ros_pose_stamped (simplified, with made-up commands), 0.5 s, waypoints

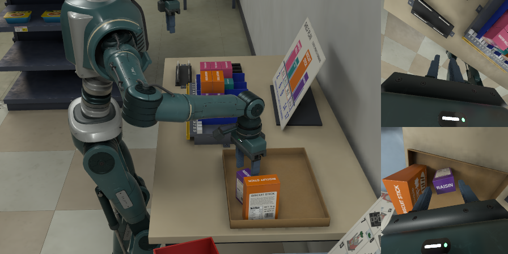R 341 -483 963, 1 1 -100, -19 98 1, 66. L 315 330 1102, 0 0 -100, 11 -99 0, 24. Base. Camera -88 -1566 1797, 21 83 -51, 97 -26 -3
right_pose: {position: {x: 0.3415, y: -0.4828, z: 0.9632}, orientation: {x: -0.098, y: 0.995, z: 0.004, w: 0.003}}
right_gripper: {position: 0.0659}
left_pose: {position: {x: 0.3154, y: 0.3302, z: 1.1024}, orientation: {x: 0.998, y: 0.058, z: 0.000, w: 0.000}}
left_gripper: {position: 0.0240}
base: {forward: 0.0000, left: 0.0000, turn_left: 0.000}

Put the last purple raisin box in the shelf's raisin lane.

right_pose: {position: {x: 0.3413, y: -0.4827, z: 0.9442}, orientation: {x: -0.098, y: 0.995, z: 0.003, w: 0.004}}
left_pose: {position: {x: 0.3154, y: 0.3303, z: 1.1023}, orientation: {x: 0.998, y: 0.058, z: -0.001, w: 0.000}}
